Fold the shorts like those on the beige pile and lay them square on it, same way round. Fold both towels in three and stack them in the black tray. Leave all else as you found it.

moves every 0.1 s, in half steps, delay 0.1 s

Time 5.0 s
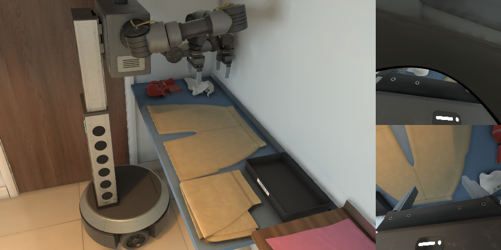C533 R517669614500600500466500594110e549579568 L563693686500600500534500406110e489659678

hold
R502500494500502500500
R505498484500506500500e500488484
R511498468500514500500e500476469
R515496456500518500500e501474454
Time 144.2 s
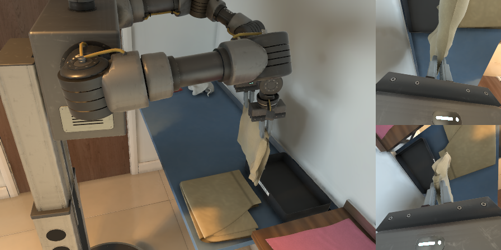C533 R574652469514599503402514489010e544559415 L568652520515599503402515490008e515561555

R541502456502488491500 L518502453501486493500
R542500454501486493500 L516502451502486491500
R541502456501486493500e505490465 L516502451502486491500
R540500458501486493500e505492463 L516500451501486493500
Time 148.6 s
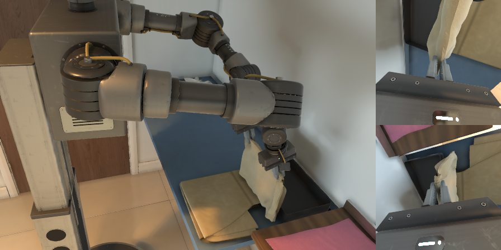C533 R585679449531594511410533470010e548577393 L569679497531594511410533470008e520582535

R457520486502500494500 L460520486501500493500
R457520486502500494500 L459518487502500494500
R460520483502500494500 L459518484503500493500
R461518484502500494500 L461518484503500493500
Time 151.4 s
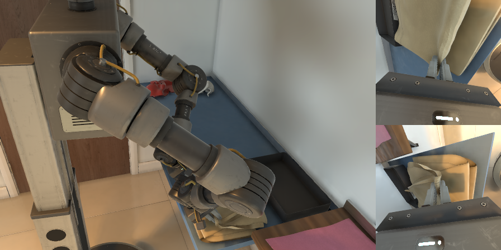C533 R534713430557580520424560475009e534616372 L518713478557580519424560475008e506622507

Re500506510 L490504497501498498500e496500479
Le499500489
hold
hold
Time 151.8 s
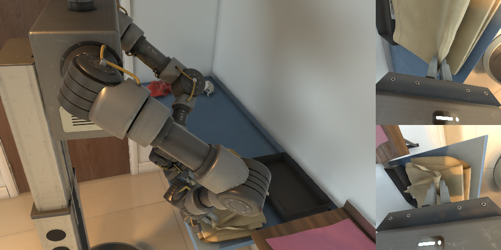C533 R532714429558579520425562476009e534617375 L516714477558579520425561475008e505622502

hold
R498500499 L500500500
hold
hold
R496502499499500502500e495506491 L497502500
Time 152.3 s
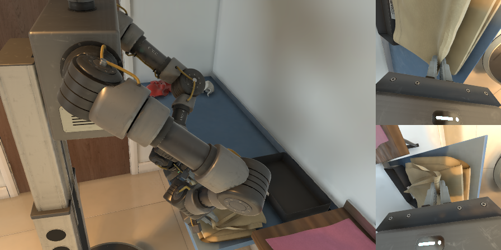C533 R532714429558579520425562476009e534617375 L516714478558579520425561475008e505622502

R494504498e491510485 L493504499
R490506497e490512487 L491506498499502502500
R488504496499500502500e492510491 L490506497
R488506496e492510491 L491506498
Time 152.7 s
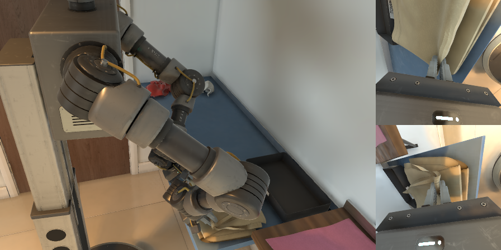C533 R531715429558579519425561475009e532619373 L515715477558579520425561475008e505623502

R488506496e492510491 L490506497499500502500
R488506496499500502500 L490506497e492512509
R488506496 L490508497499500502500e490516515
R488506496499500502500e490510490 L488508498e490516515
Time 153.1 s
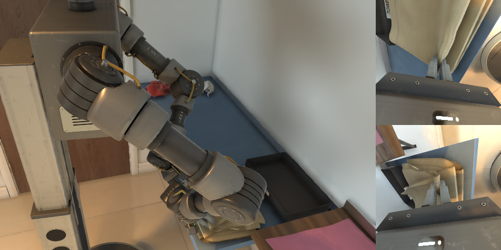C533 R529716428557580519424560475009e531621371 L513716477557580519424560475008e504624502

R490506497e487512484 L491506498e495512506
R491506495500500503500e488512483 L491506498499502502500
Re493506489
R500500500500500500500 L500500500500500500500
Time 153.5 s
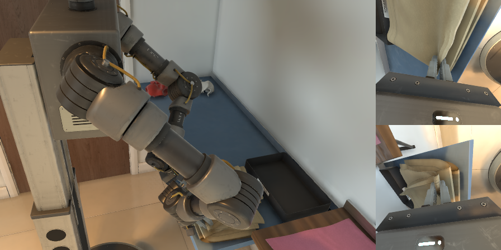C533 R527717428556581518424559475010e529623370 L512717477557580518424560475008e502626504

hold
hold
R498500499
hold
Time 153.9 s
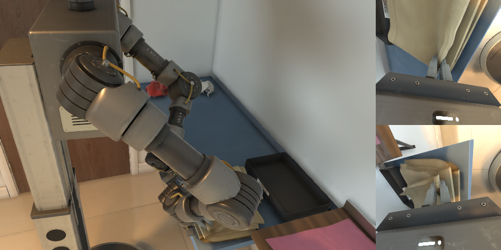C533 R527717428557580519424560475010e529623370 L512717477557580518424560475008e502626504

hold
R498500499499500502506 L497500500500500503508
R500500500 L499500502
R501498498500500503510e494502482 L502498501500500503510
R503496500502498501503e491504480 L502496501500500503504
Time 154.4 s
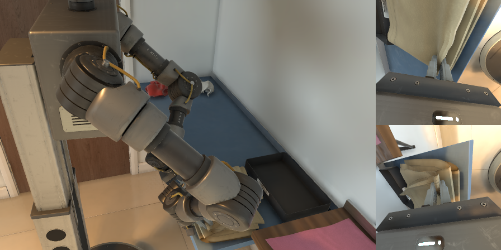C533 R527717428556581518424559474010e529623369 L512717477557580518424559475009e502626505

R504496501500498500490e491506480 L502496501
R505496504500500500490e491506482 L504496501
R506496502500500500514e491506482 L504496501500500500510
R503494503e490504481 L503496503
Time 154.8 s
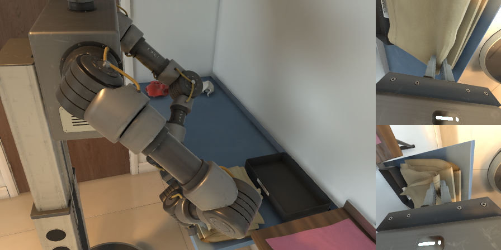C533 R528716428556581519423559474011e527624365 L512716477555581518423558475014e503625505

R503496500500500500500 L502496501
hold
R502500501 L502498501499498502500
hold
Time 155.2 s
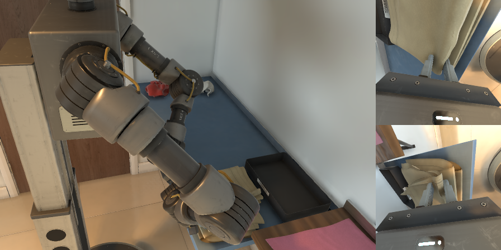C533 R528716428555581519423558474026e525625363 L513716477555581518423558475026e504625505

L502500501500500500500
hold
L498500499
hold
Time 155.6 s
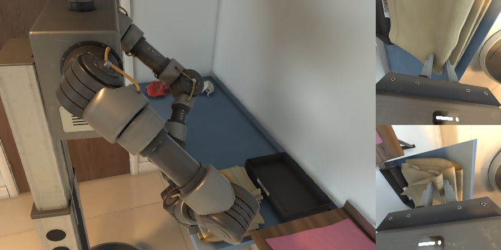C533 R529716428555581519423558474026e525625363 L513716477555581518423558474026e504625506

hold
hold
R497500500499500502500 L497500500
R496500499e485510483 L496500499500500503500
R493500497499500504500e482512478 L493500497
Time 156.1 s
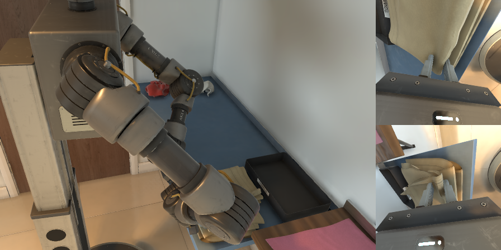C533 R528716428555581519423558474026e525625363 L513716477555581518423558474026e504625506

R488500496e482510478 L490500497499500504500
R487500494499500504500 L487500494498500506500
R484500495498502506500 L485500496498500506500
R485500496498502506500 L484502495498500506500
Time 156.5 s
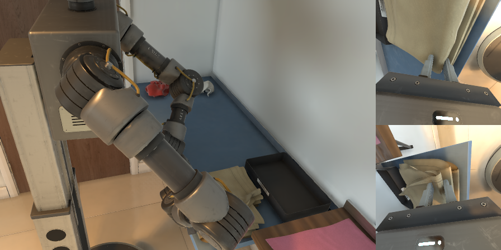C533 R526716427553583518422556473026e521627359 L511716476553583518421556474026e504625506

R484502495498500506500 L484504495498500506500
R485504496498500506500 L487504494498500506500
R488506496498500506500 L488504496498500506500
R491506498498500506500 L491506498
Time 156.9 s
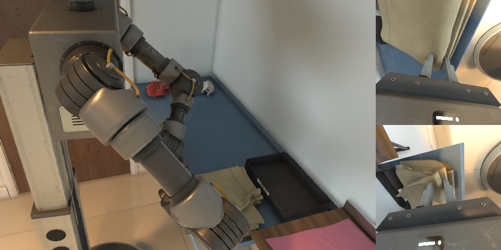C533 R523716426550585516419552473026e519629355 L508716475549585517419552473026e504625506

R494504498 L493504499497500503500
hold
hold
L500502500
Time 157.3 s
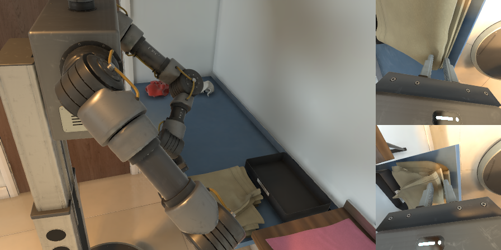C533 R522717426547587515418550472026e517630354 L507717475547587516418550473026e504625507

hold
hold
hold
R499490502500500503500 L500490500500500503500
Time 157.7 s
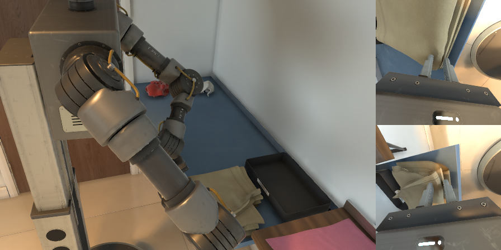C533 R522717426547587516418550472026e517630354 L507717475547587515418550473026e504625507

R499480502499500507505 L500480500499500504505
R499470502497500510500 L500468500498500509500e523468503
R499464502497500510510 L500462500496498512510e533450498
R502460501497500510500 L501460498496500512500e535444498
